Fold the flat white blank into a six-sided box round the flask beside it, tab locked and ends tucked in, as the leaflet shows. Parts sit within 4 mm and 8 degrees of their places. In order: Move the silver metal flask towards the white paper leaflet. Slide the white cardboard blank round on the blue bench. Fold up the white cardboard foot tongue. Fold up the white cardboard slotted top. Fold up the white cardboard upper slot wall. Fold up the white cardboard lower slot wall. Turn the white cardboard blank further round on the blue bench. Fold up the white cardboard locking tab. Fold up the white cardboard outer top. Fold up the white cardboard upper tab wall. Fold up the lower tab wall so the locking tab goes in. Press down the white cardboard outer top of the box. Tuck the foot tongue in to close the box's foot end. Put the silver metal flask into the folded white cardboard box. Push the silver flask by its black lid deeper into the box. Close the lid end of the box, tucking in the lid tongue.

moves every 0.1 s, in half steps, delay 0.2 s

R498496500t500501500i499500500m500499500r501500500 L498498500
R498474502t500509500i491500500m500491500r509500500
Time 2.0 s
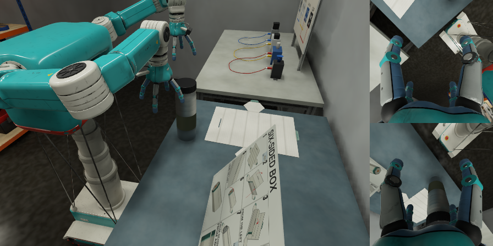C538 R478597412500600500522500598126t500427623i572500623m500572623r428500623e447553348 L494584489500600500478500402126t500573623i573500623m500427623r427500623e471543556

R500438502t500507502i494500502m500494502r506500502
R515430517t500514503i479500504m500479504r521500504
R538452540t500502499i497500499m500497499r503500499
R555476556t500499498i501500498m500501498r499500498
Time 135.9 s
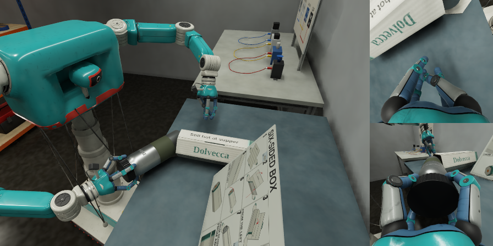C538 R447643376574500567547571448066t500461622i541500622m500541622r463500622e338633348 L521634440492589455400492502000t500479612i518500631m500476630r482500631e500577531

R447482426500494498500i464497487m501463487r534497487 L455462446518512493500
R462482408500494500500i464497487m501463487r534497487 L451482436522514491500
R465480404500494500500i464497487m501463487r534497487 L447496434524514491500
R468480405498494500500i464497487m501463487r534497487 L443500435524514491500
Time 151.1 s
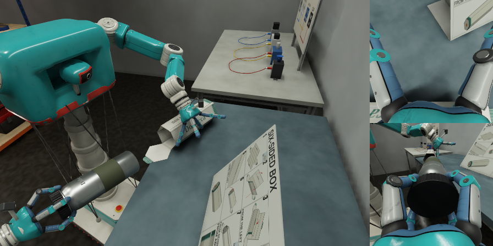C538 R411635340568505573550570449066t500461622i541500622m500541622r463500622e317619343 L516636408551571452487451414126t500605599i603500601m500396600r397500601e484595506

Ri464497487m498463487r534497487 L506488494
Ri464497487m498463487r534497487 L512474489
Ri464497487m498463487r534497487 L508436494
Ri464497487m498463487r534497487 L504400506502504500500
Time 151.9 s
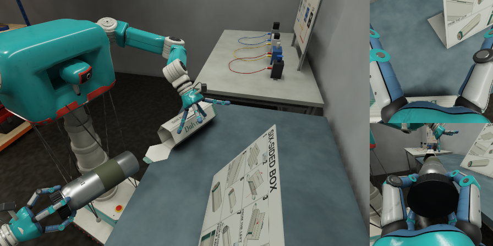C538 R411635340568505573550570449066t500461622i541500622m500541622r463500622e317619343 L519619410549572451481453414126t500605599i604500601m500396600r396500601e488585508

Ri464497487m498463487r534497487 L528484619526560493500
Ri464497487m498463487r534497487 L527486617524562493500
Ri464497487m498463487r534497487 L529494617520562491500
Ri464497487m498463487r534497487 L529500617516564491500
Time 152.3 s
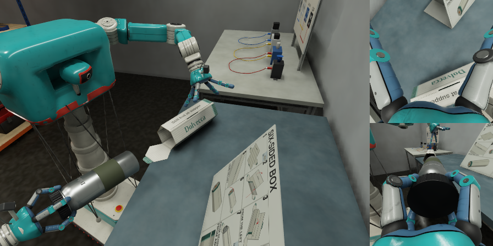C538 R411635340568505573550570449066t500461622i541500622m500541622r463500622e317619343 L524612433532579448446470421126t500605599i604500600m500396600r396500601e490574530

Ri464497487m498463487r534497487 L528506619512566491500
Ri464497487m498463487r535497487 L527508617510566492500
Ri464497487m498463487r535497487 L527510617510568492500
Ri464497487m498463487r535497487 L525508607510562494500
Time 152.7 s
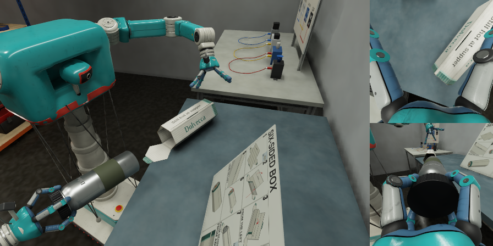C538 R411635340568505573550570449066t500461622i541500622m500541622r463500622e317619343 L530612459513584448414483452126t500605599i604500600m500396600r396500601e486571547

Ri464497486m498463486r535497486 L515504567506540496500
Ri464497487m498463486r535497486 L505498524
Ri464497487m498463486r535497486
Ri464497487m498463486r535497486
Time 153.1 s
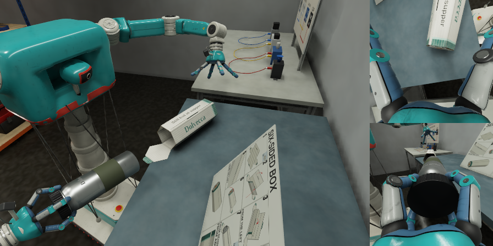C538 R411635340568505573550570449066t500461622i541500622m500541622r463500622e317619343 L535614480495587451401489491126t500605599i604500600m500396600r396500601e483572553

Ri464497487m498463486r535497486
Ri464497487m498463486r535497486
Ri464497487m498463486r535497486 L498498500
Ri464497487m498463486r535497486 L500500500
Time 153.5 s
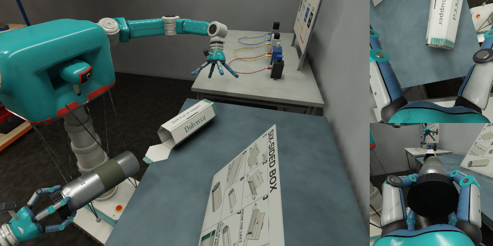C538 R411635340568505573550570449066t500461622i541500622m500541622r463500622e317619343 L535614480495587451401489491126t500605599i604500600m500396600r396500601e484572553

Ri464497487m498463486r535497486
Ri464497487m498463486r535497486
Ri464497487m498463486r535497486
Ri464497487m498463486r535497486
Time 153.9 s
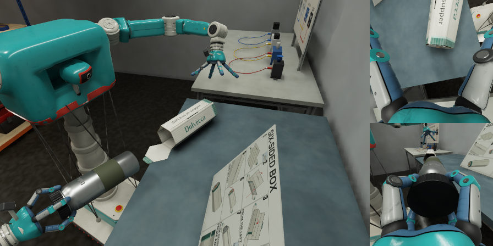C538 R411635340568505573550570449066t500461622i541500622m500541622r463500622e317619343 L535614480495587452401489491126t500605599i604500600m500396600r396500601e484572553

Ri464498487m498463486r535498486 Lt500495506i498500502m500502502r502500502
Ri464498487m498463486r535498486 Lt500471524i482500516m500518516r519500517
Ri464498487m498463486r535498486 Lt500441532i449500530m500551530r550500530
Ri464498487m498463486r535498486 Lt500416521i434500526m500566526r567500526
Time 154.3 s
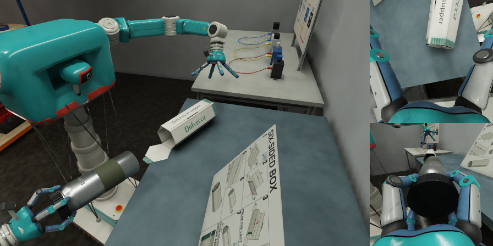C538 R411635340568505573550570449066t500461622i541500622m500541622r463500622e317619343 L535614480495587452401489491126t500604600i603500601m500397601r397500601e484572553

Ri464498487m498463486r535498486 L498496502t500406493i436500513m500564513r560500514
Ri464498487m497463486r535498486 Lt500429480m500540503
Ri464498487m497463486r535498486 Lm500517499r519500499
Ri464498487m497463487r535498486 Lt500485490i493500499m500505499r510500499
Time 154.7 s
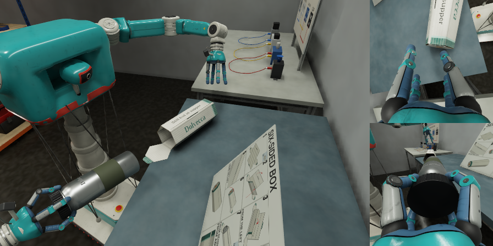C538 R411635340568505573550570449066t500461622i541500622m500541622r463500622e317619343 L535614480495587452401489491043t500517631i540500633m500461633r457500632e484572553

Ri464498487m497463487r535498486 Lt500494495r508500499
R505498512i464498487m497463487r535498486 L498514500t500494495i500500499m500504499r507500499
R517502531i464498487m497463487r535498486 L498542498t500494495i501500500
R526504547i464498487m497463487r535498486 L498562496t500495496i501500500
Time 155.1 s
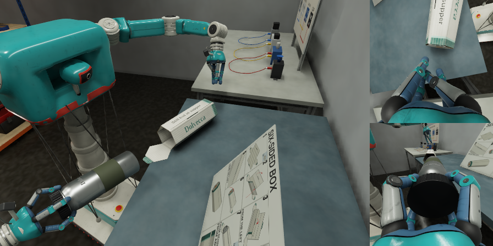C538 R411635340568505573550570449066t500461622i541500622m500541622r463500622e317619343 L535614480495587452401489491000t500484617i517500631m500476632r477500631e484572553

R528504551502498498500i464498487m497463487r535498486 L500568494t500494495i501500500m500503499
R526506549i464498487m497463487r535498486 L498568496i501500500m500503499r501500500
R528504549i464498487m497463487r535498486 L494568496t500494494i501500500m500503499
R530504549i464498487m497463487r535498486 L490562492i501500500
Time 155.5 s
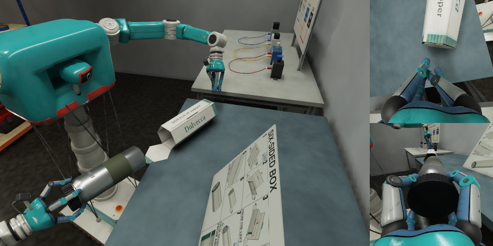C538 R416637349568505573550570449066t500461622i541500622m500541622r463500622e318622346 L535626479495587452401489491000t500485617i513500630m500477632r481500631e484578552

R530504549i464498487m497463487r535498486 L483552485i506500501
R532504547502498498500i464498487m497463487r535498486 L483536485i506500502
R534502544i464498487m497463487r535498486 L490516490m500502499
R536502542i464498487m497463487r535498486e524512507 L496500498t500494494
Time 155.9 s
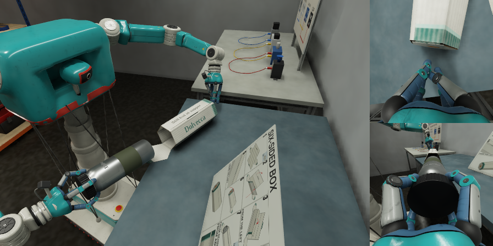C538 R423639359568505573550570449066t500461622i541500622m500541622r463500622e321625348 L533640477495587452401489491000t500486617i509500629m500477632r482500631e483584551

R536504544502500498500i464498487m497463487r535498486 Li504500501
R528500533i464498487m497463487r535498486 Li504500501
R513496515i464498487m497463487r535498486 Lt500493493i504500501m500500499
R500496504502500498500i464498487m497463487r535498486 Lt500494494i504500501m500500499
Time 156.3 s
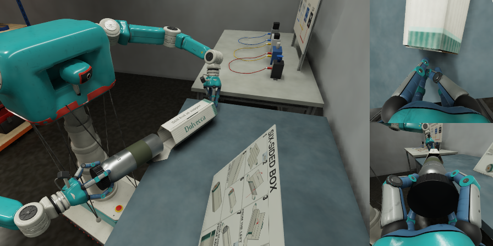C538 R431641368567505574551570450066t500461622i541500622m500541622r463500622e327628350 L532643476495587452401490492000t500486617i515500630m500478632r482500631e483585550

Ri464498487m497463487r535498486 Lm500500499
Ri464498487m497463487r535498486 Lt500495495m500500499
Ri464498487m497463487r535498486 Lm500500499
Ri464498487m497463487r535498486 Lm500499499
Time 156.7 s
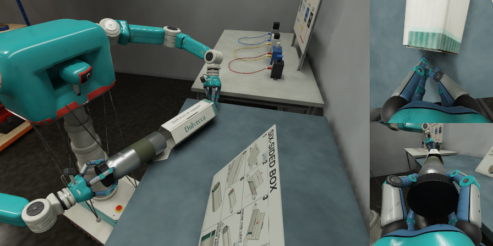C538 R433641370567504574551570450066t500461622i541500622m500541622r463500622e328629351 L532643476495587452401490492000t500486616i519500631m500478632r482500631e483585550

Ri464498487m497463487r535498486 Lt500495496m500499498
Ri464498487m497463487r535498486
R504498504i464498487m497463487r535498486 L494496500500500498500t500496496m500497499
R516500507i464498487m497463487r535498486 L484496499t500497497m500496499
R521500513i464498487m497463487r535498486 L480498499t500497498m500501499
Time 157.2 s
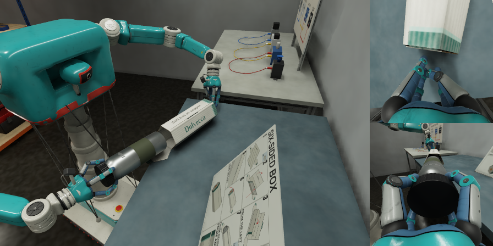C538 R433641370567504574551570450066t500461622i541500622m500541622r463500622e328629351 L532643476495587452401490491000t500484614i520500631m500478631r482500631e483585550

R521500517i464498487m497463487r535498486 L486498497t500497499
R519500523502500496500i464498487m497463487r535498486 L492498494t500497499m500503500
R521500527i464498487m497463487r535498486
R528500533i464498487m497463487r535498486
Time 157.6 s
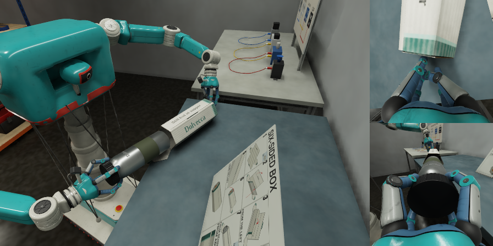C538 R437642373567504574551570450066t500461622i541500622m500541622r463500622e332630351 L529643475496588452401490491000t500481612i520500631m500477630r482500631e482585552

R534502540504500498500i464498487m497463487r535498486
R528502535i464498487m497463487r535498486
R513498517i464498487m497463487r535498486
Ri464498487m497463486r535498485
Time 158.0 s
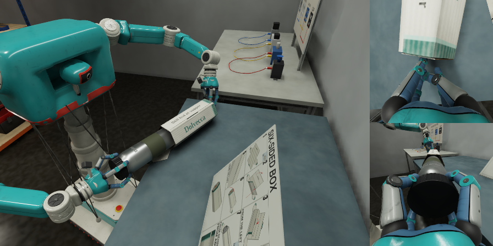C538 R443643379567502574552570451066t500461622i541500622m500541622r463500622e337633354 L529643475496588452401490491000t500480612i520500631m500476630r482500631e482585552

Ri464498487m497463486r535498485
Ri464498487m497463487r535498486
Ri464498487m497463487r535498486
Ri464498487m497463486r535498485
R509496512i464498487m497463486r535498485
R525498529i464498487m497463486r535498485
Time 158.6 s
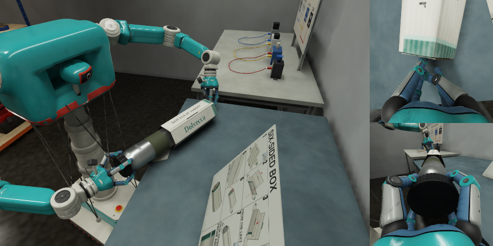C538 R445643381567502574552570451066t500461622i541500622m500541622r463500622e339633355 L529643474496587452401490491000t500480612i520500631m500476630r482500631e482585552

R538498544502500496500i465498487m497463486r535498485 Lt500498499
R542498550i465498487m497463486r535498485
R542498552i465498487m497463486r535498485e543504514
R542498550i465498487m497463486r535498485e541502514 Lt500499499
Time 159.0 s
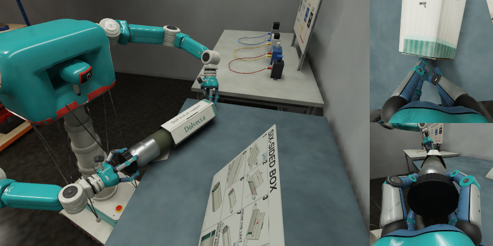C538 R450644387567501574552570451066t500461622i541500622m500541622r463500622e343635357 L529643474496587452401490491000t500480612i520500631m500476630r482500631e482585552

R538496546i465498487m497463486r535498485e539504518
R532496541i465498487m497463486r535498485e533504520
R523496529i465498487m497463486r535498485e525504517
R515498519i465498487m497463486r535498485e517504511
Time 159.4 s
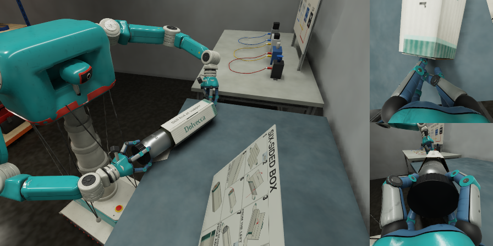C538 R459644397567501574552570451066t500461622i541500622m500541622r463500622e352635361 L529643474496587452401490491000t500479612i520500631m500476630r482500631e482585552

R506498510i465498487m497463486r535498485e508504508
Ri465498487m497463486r535498485e502502506
Ri465498487m497463486r535498485
Ri465498487m497463486r535498485
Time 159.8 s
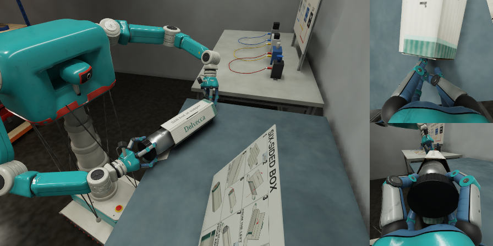C538 R463645401567501574552570451066t500461622i541500622m500541622r463500622e356636363 L529643475496587452401490491000t500479612i520500631m500476630r482500631e482585552

Ri465498487m497463486r535498485
R498496502498500500500t500513497i481499496m498480496r519499495
R498496500496500502500t500501500i499500500m500499500r501500500
R500496498496500504500t500499500i501500500m500501500r499500500
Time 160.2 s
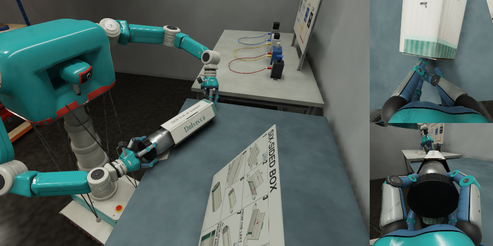C538 R463645401567501574552570451066t500461622i541500622m500541622r463500622e356636363 L529643475496587452401490491000t500479612i520500631m500476630r482500631e482585552

R500496498496500504500t500498500i502500500m500502500r498500500
R500496500496500504500t500497500i502500500m500502500r498500500
R498496500496500504500t500492500i507500500m500506500r491500500
R500494498496500502500t500484501i515500501m500516501r480500500
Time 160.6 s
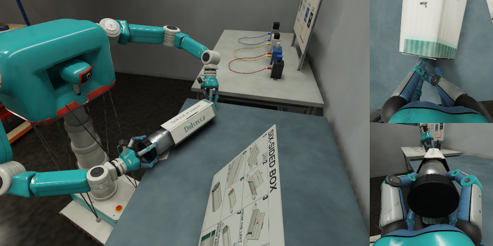C538 R464644401567505574550570449072t500459622i544500622m500545622r460500623e356634361 L529643475496587452401490491000t500479612i520500631m500476630r482500631e482585552

R500494498496500502500t500484501i514500501m500519500r476500499
R500496500496500504500m500514500r483500499
R498498500m500503500r496500500
Rm500497500r503500500
